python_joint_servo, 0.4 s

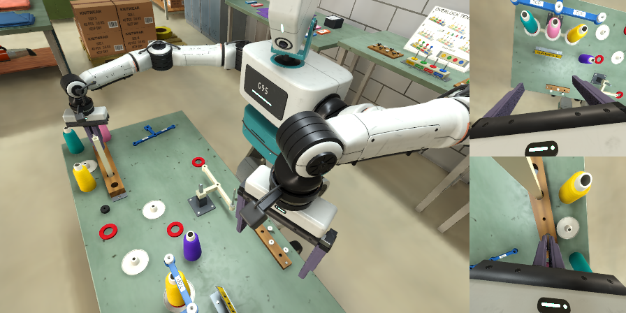R joints 91 28 -103 38 -79 83 -60, 630 -340 810, 0 0 -100, 94 -34 0, 6. L joints -14 132 21 95 -49 88 -142, 409 390 1048, 0 0 -100, 34 -94 0, 128. Torso joints 275. Base. Camera 610 525 1499, -42 -58 -70, -84 53 6
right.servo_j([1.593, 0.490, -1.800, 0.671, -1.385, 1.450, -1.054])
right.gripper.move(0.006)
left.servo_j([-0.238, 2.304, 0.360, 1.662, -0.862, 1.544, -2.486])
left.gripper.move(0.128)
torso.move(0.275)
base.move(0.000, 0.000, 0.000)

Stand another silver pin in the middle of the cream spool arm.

right.servo_j([1.644, 0.508, -1.795, 0.721, -1.386, 1.493, -1.022])
right.gripper.move(0.000)
